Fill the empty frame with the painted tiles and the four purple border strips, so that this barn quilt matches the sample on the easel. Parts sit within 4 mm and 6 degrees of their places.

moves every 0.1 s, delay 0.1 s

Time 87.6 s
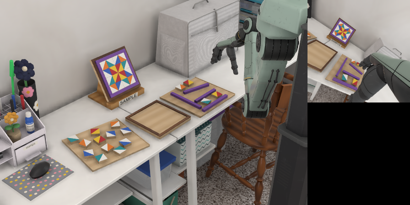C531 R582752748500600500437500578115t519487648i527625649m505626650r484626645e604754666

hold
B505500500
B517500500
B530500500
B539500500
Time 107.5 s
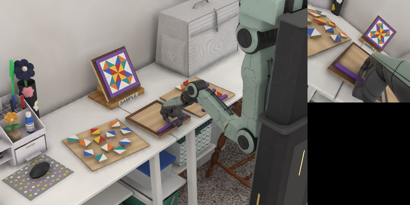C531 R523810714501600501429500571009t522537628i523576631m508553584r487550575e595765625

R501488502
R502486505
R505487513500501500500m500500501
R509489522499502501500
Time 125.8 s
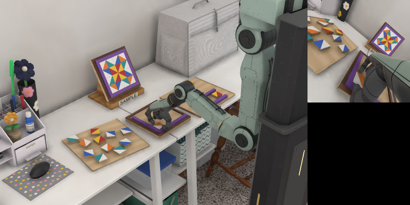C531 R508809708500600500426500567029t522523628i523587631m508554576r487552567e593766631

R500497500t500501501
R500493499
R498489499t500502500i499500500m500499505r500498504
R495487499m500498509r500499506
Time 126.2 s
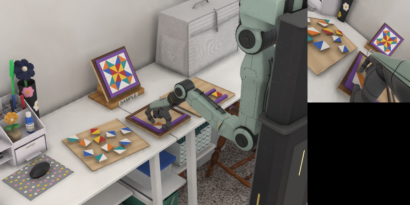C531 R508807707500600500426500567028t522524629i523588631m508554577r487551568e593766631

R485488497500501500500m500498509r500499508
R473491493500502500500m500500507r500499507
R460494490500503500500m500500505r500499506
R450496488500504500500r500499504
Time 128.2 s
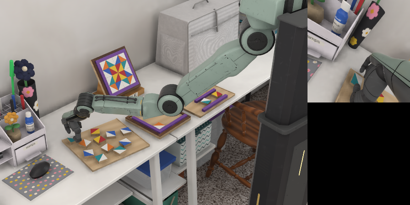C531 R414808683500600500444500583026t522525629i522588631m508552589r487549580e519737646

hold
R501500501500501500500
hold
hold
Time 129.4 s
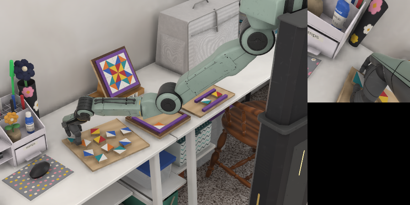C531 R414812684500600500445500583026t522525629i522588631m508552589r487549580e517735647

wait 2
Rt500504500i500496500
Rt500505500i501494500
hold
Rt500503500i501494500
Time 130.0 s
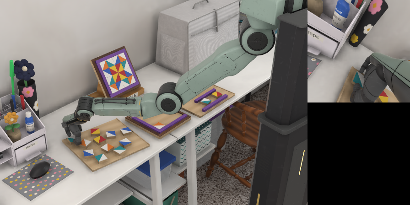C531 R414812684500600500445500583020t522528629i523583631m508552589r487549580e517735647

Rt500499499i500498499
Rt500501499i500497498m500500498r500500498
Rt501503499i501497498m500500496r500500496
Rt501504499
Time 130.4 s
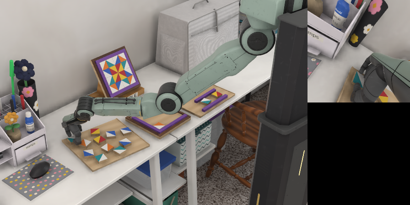C531 R414812684500600500445500583020t522528629i523582630m508552588r487549579e517735647

R500497500t501504499i501495499m500500496r500500496
R500491500m500500496r500500497
R501483500m500500496r500500497
R504478501500498500500m500500496r500501497
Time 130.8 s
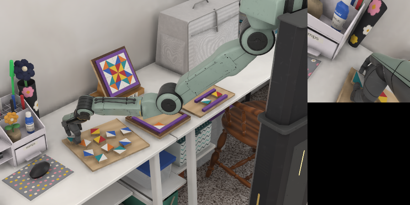C531 R414810684500600500445500583020t523529629i523582631m508552583r487549574e518736647

R510477503500494500500
R518482506500490499500m500500496r500501497
R525487509500485499500
R533492512499480500500m500501497r500501497
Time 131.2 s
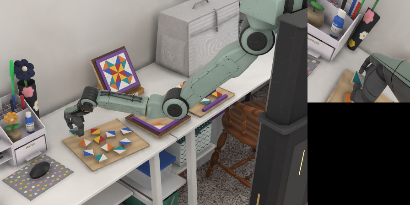C531 R420800686500600501435500576020t523529629i523582631m508553578r487550570e529745648

R539495514499477500500
R542497515500476500500
R542499515500475500500
R542501515499475499500
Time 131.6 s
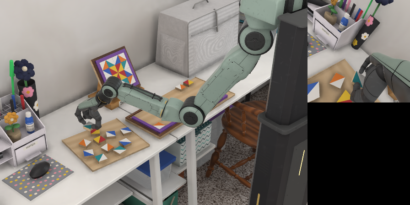C531 R437798692500600501413499550020t523529629i523582631m508553576r487551568e547755652

R542501515499475499500
R542501515500474500500
R543501515500474500500
R545501516499473499500
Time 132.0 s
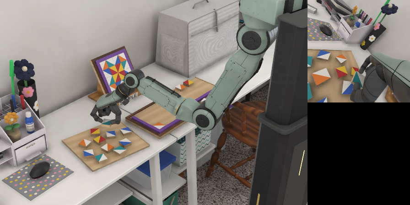C531 R453798698499600501402499517020t523529629i523582631m508553576r487551568e556758654

R546502517499472498500
R548502518499471499500
R550504518499470499500
R551506519499469499500
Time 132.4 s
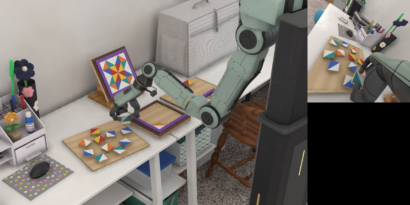C531 R476799706499600501405499470020t523529629i523582631m508553576r487551568e564759661

R552509519499469498500
R545511516499474498500
R534511512499480499500
R522509508500486499500
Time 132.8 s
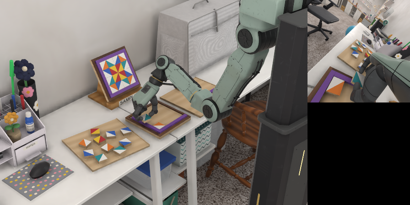C531 R496803713499600500426499433020t523529629i523582631m508553576r487551568e566757669

R512506504500492498500
R505503502
hold
hold
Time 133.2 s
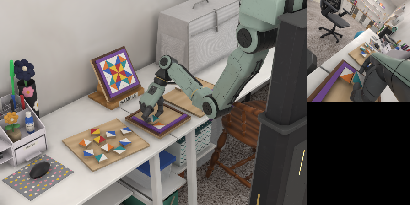C531 R501805715500600500433500426020t523529629i523582631m508553576r487551568e565756670

R500500500
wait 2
R500501500
R499502501
R499504501500501500500
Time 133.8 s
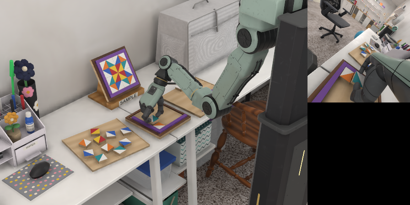C531 R501805715500600500433500426020t523529629i523582631m508553576r487551568e565756670

R499505500
R500506500
R500505500
R500505500
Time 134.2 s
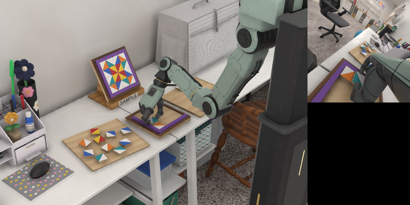C531 R501808715500600500432500427020t523529629i523582631m508553576r487551568e565756670

R501505500
R501504498
R501502496t499504498m500501500r500501499
hold
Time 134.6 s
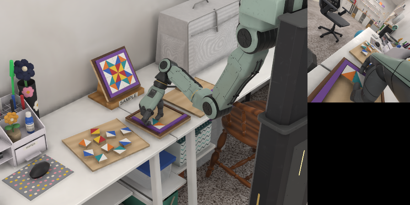C531 R501809715500600500432500427020t523529629i523582631m508553576r487551568e566757670

hold
hold
Rt500502499i500498500
Rt501500500i500500501
Rt500499500i500501500
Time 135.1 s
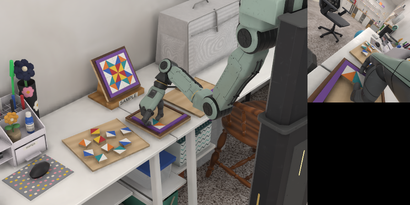C531 R501809714500600500432500427021t523529629i523582630m508554576r487552567e566757669

hold
Rt500498500i500502500
Rt500498500i500503501
Rt500496500i499506501
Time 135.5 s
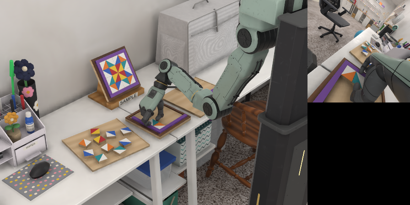C531 R501809714500600500432500427022t523527629i523582630m508554576r487552567e566757669

Rt500498500i499507501
Ri499507501
hold
R500498500
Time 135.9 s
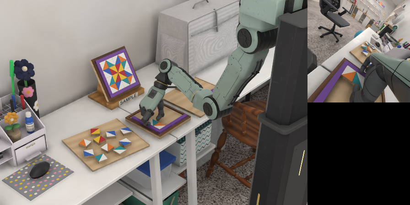C531 R501809714500600500432500427027t523524629i523587630m508554576r487552567e566757669

R500494500
R496491498500501500500m500499502r500499502
R491490496500503500500i500498500m500499506r500498506
R477492489500508500500m500500507r500499507
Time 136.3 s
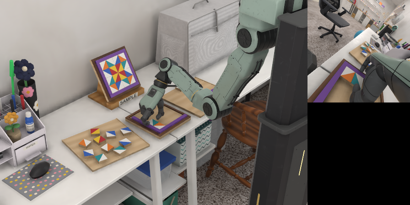C531 R501807714500600500432500427029t523524629i522590631m508554576r487551567e566757669

R458495481500515500500t499501499m500500507r500499507
R447500476500518500500m500500507r500499506
R445505474500519501500m500499506r500499505
R456508479500516501500r500499503
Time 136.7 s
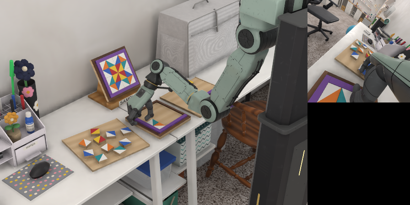C531 R481805705501600500417501444026t522525629i522588631m508553587r487549577e561758663

R474509488500510501500
R488506495
R496503498
hold
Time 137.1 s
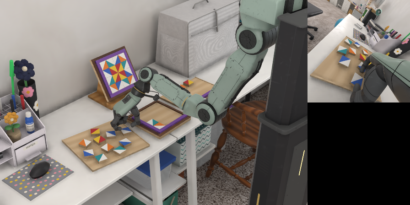C531 R471808700501600500411501455026t522526629i522588631m508553589r487548579e559758661

hold
hold
R500504500
R500509500
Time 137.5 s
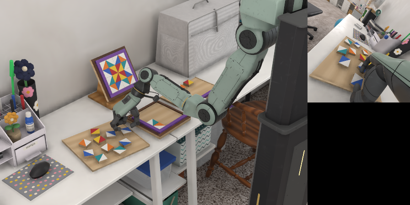C531 R471808700500600500411500455026t522525629i522588631m508553589r487548579e560758661

R500510499
R500508499
R500504500
hold
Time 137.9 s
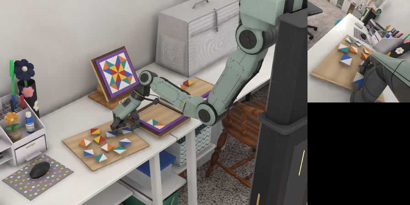C531 R471812700500600500411500455026t522525629i522588631m508553589r487548579e560758661

hold
R500500500
Rt500502500i500498500
Rt500505500i500495500
Ri500495500
Ri500495500
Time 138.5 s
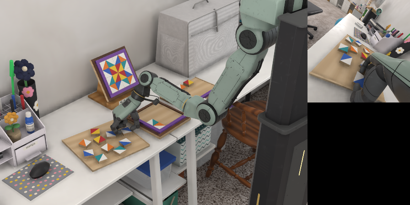C531 R471812700500600500411500455021t522528629i522585631m508553589r487548579e560758661

Rt500498500i500499499
Rt501500499i501497498m500500499r500500499
R500499500t501502499m500500496r500500496
R500494500t500504499i500497499
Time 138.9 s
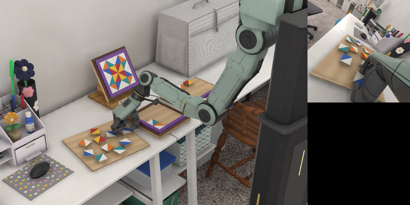C531 R471812700500600500411500455021t522528629i523583630m508553589r487548579e560758661

R501487501t500504499i500497500m500500496r500500496
R504480504500499500500t500504499i500496500m500500496r500500497
R510476509500495500500t500504499i501495499m500500496r500500497
R524480522500489500500t500504499m500500496r500501497
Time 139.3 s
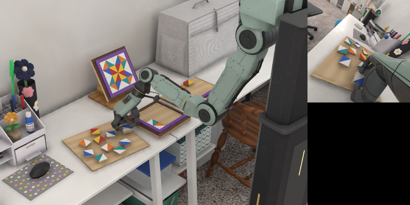C531 R472806701500600500411500454020t522529629i523583631m508553583r487548574e560757662

R537489534500484500500m500500496r500501497
R542499540499481499500
R541506538500481499500m500501497r500501497
R529508527500486499500
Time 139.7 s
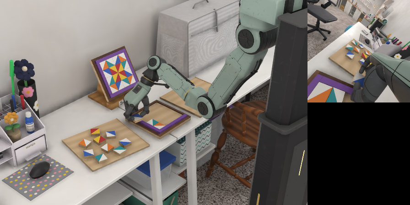C531 R486802714499600500423500436020t522529629i523582631m508553579r487549570e560755671

R516508514500492499500
R506505505t500505498m500500499r500502499
R502502501
hold
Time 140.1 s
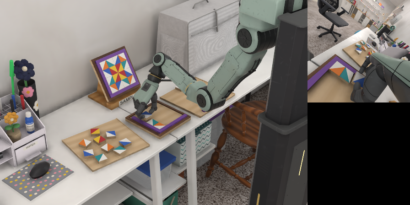C531 R494805721499600500433500426020t522529629i523582631m508554577r487551568e560752677

hold
hold
R500501500
R500504500
R501505500
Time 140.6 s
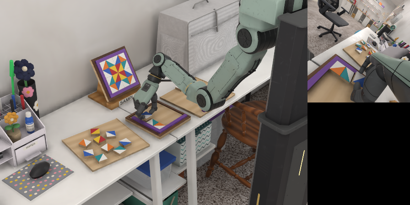C531 R494805721500600500432500426020t522529629i523582631m508554576r487552568e560752677

R501505500500499500500
R500506500
R500506500
R500505500
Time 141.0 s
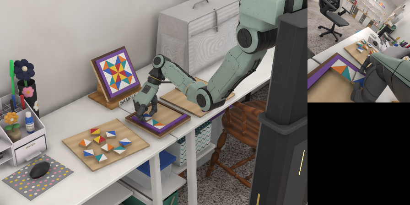C531 R494808721500600500433500426020t522529629i523582631m508554576r487552568e560752677

R500504500
R501503498
R501502497
hold
